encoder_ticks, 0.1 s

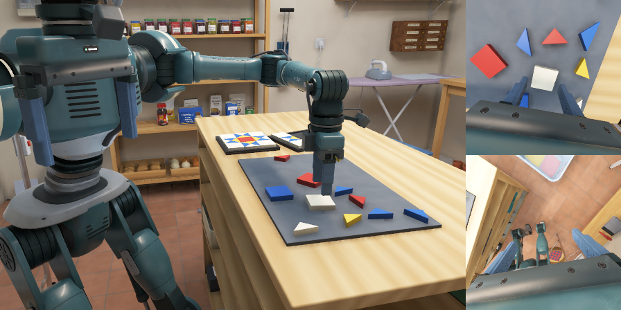R joints 129 55 -102 118 -61 98 -117, 355 -217 253, 0 0 -100, 0 -100 0, 110. L joints 85 45 -87 92 -94 90 82, 503 227 61, 0 0 -100, 57 -82 0, 61. Torso joints 404. Base. Camera 725 -475 376, -51 79 -33, 84 54 -2
3518,2672,891,3386,1357,3164,712,110,3020,2558,1056,3096,984,3068,2978,61,404,0,0,2048

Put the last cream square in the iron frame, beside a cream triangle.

3517,2672,891,3386,1357,3163,711,110,3016,2553,1055,3093,980,3062,2978,61,404,0,0,2048
